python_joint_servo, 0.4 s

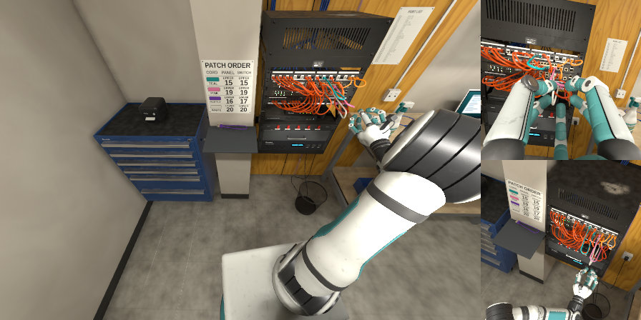R joints 59 16 118 127 72 -9, 538 -424 1262, 97 -14 19, 3 -71 -70, 34, tips 0 -25 147, 23 -8 146, 15 20 147, -15 20 146, -23 -7 147. Torso joints 675. Base. Camera 20 173 1622, 68 -10 -73, -15 -99 0
arm.servo_j([1.028, 0.285, 2.063, 2.221, 1.256, -0.154])
arm.gripper.move(0.034)
arm.move_thumb(0.000, -0.025, 0.147)
arm.move_index(0.023, -0.008, 0.146)
arm.move_middle(0.015, 0.020, 0.147)
arm.move_ring(-0.015, 0.020, 0.146)
arm.move_little(-0.023, -0.007, 0.147)
torso.move(0.675)
base.move(0.000, 0.000, 0.000)

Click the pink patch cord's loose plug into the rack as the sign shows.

arm.servo_j([1.102, 0.384, 1.728, 1.765, 1.189, 0.111])
arm.gripper.move(0.038)
arm.move_thumb(0.000, -0.027, 0.147)
arm.move_index(0.025, -0.009, 0.146)
arm.move_middle(0.016, 0.022, 0.147)
arm.move_ring(-0.016, 0.022, 0.146)
arm.move_little(-0.025, -0.008, 0.147)
